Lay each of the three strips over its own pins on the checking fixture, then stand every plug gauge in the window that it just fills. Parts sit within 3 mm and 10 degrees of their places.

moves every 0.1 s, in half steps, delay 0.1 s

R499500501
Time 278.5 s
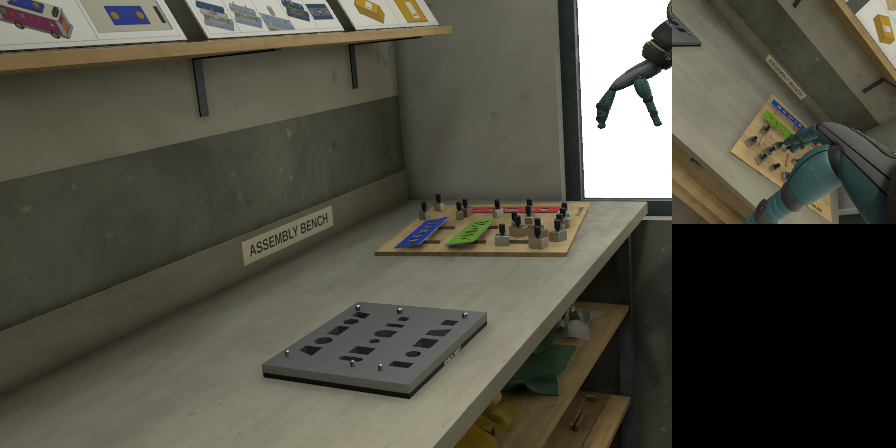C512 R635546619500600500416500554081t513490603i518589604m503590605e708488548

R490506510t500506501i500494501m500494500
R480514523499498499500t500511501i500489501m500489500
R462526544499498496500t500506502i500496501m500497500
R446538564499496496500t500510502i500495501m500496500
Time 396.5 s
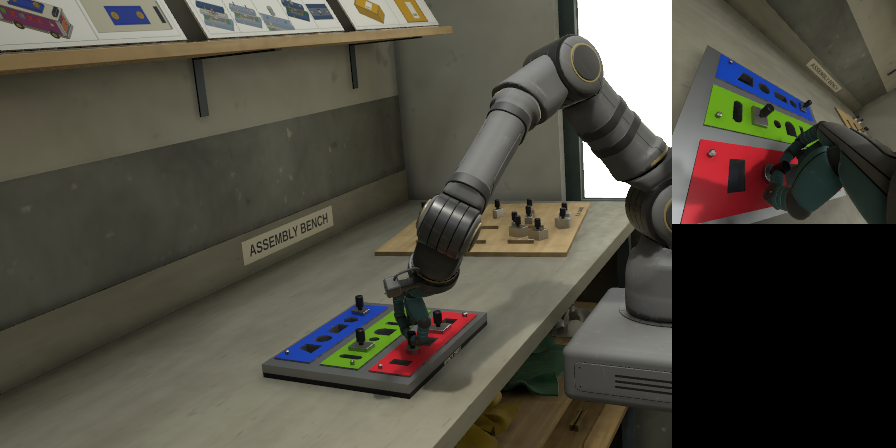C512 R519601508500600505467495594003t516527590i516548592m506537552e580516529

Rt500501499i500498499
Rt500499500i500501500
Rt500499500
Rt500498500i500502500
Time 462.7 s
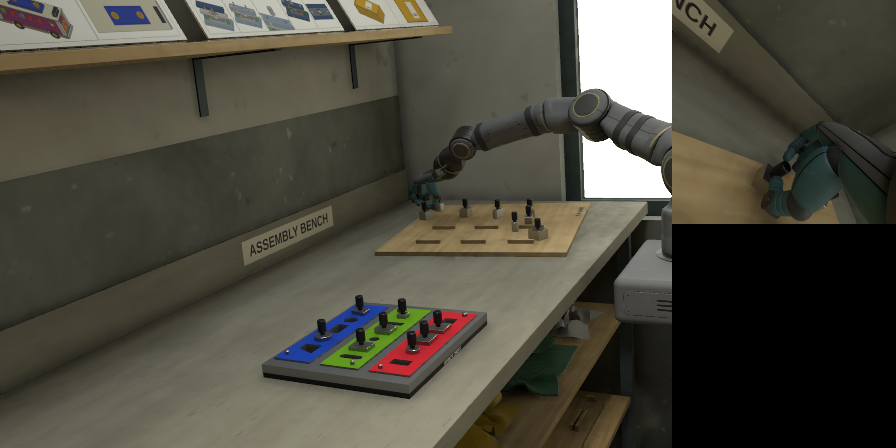C512 R547600732488598515438481576013t514521590i515558591m506537562e632546659

hold
hold
R500500500
hold
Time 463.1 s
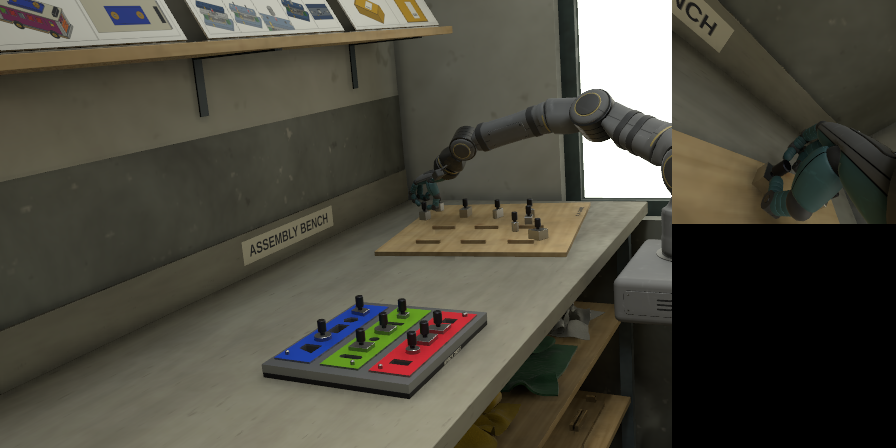C512 R547601732488598515438481576013t514521590i515558591m506537562e632546659

hold
Rt500505500i500495500
hold
Ri500495500
Ri500495500
Ri500495500
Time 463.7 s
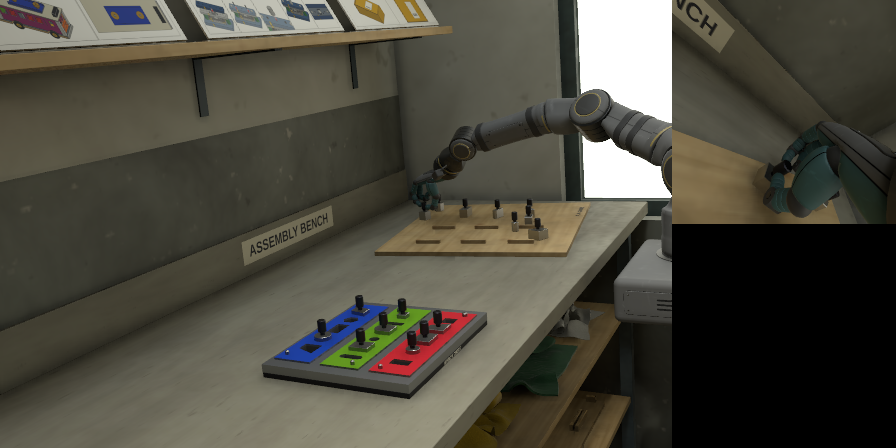C512 R547601732488598515438481576007t514526591i515553591m506537562e632546659

Rt500501500i500495500
Rt500497500i501495500
Rt500500499i500499499
Rt501503498i501497498m500500498
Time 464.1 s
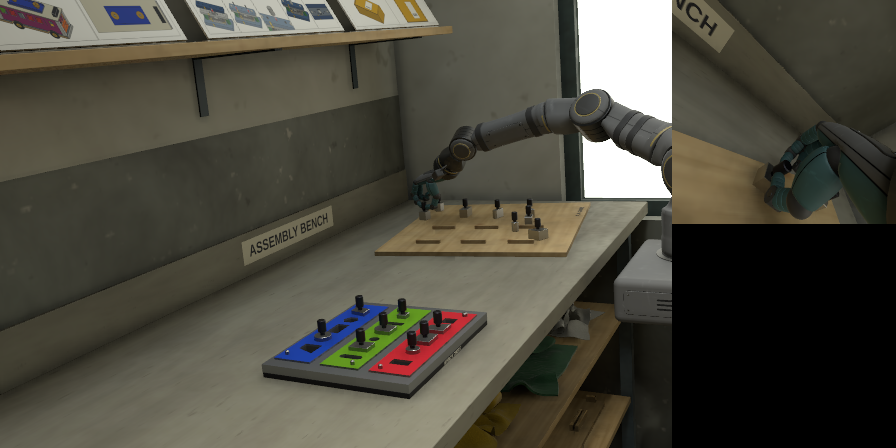C512 R547601732488598515438481576004t514526591i515549592m506537562e632546659

Rt501507497i501497497m500500497
R500488500
R500466500t501507498i501495498m500500497
R500438494m500500497
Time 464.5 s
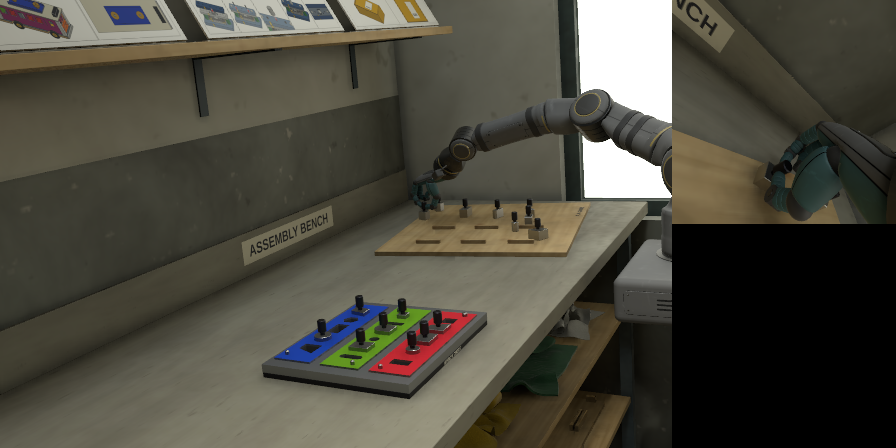C512 R547601732488598515438481576003t515526590i516548591m506537560e632546659

R500410483
R498408452500498500500i501494498m500500497
R493428407500496500500
R492460368499496499500
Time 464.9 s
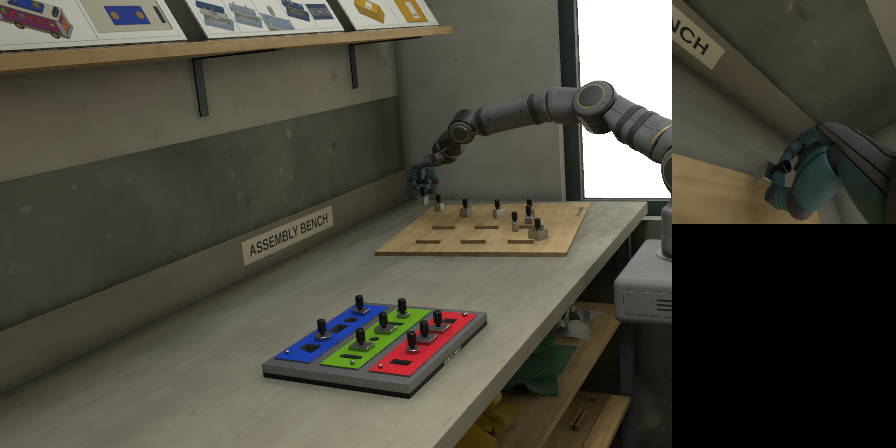C512 R547589730488598515438481576003t515527590i516548591m506537557e634541657

R492484346499494499500i500494497m500500498e528404437
R494496339497494497500
R491500336497494497500
R490502334497494497500m500501498
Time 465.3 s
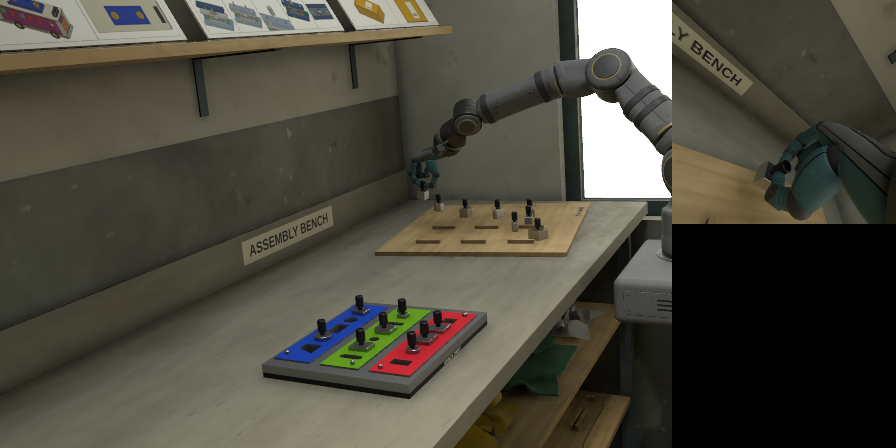C512 R546584707488598515436481574003t515527591i516548592m506537554e638525647

R490502334497494497500
R491502336
R490500334497494497500e504464435
R490500334497494497500
